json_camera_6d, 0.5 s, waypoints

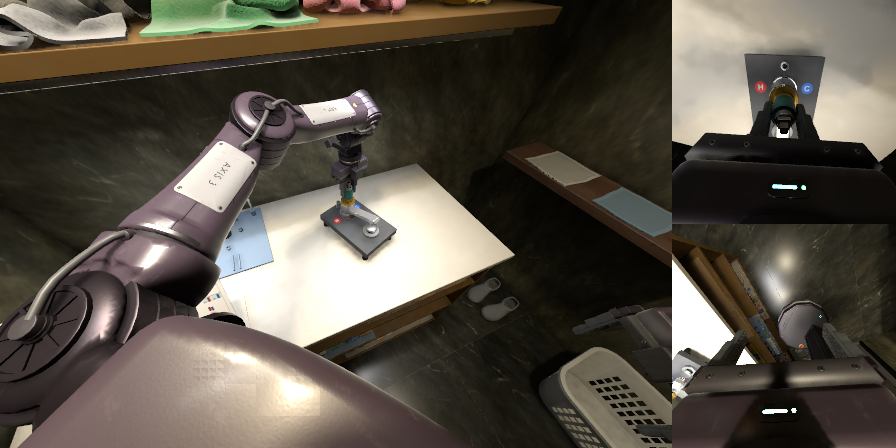R 408 219 327, 0 64 77, 3 77 -64, 110. L 42 -113 766, 0 64 77, 77 -49 41, 32. Base. Camera 686, 0 -64 -77
{"right": {"position": [0.408, 0.219, 0.327], "rotation": [1.000, -0.023, 0.015, 0.027, 0.767, -0.641], "gripper": 0.110}, "left": {"position": [0.042, -0.113, 0.766], "rotation": [-0.635, -0.591, 0.497, 0.772, -0.487, 0.407], "gripper": 0.032}, "base": [0.000, 0.000, 0.000]}

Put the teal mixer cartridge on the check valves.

{"right": {"position": [0.408, 0.219, 0.327], "rotation": [1.000, -0.024, 0.014, 0.027, 0.767, -0.642], "gripper": 0.110}, "left": {"position": [0.041, -0.112, 0.766], "rotation": [-0.629, -0.596, 0.500, 0.777, -0.482, 0.404], "gripper": 0.042}, "base": [0.000, 0.000, 0.000]}
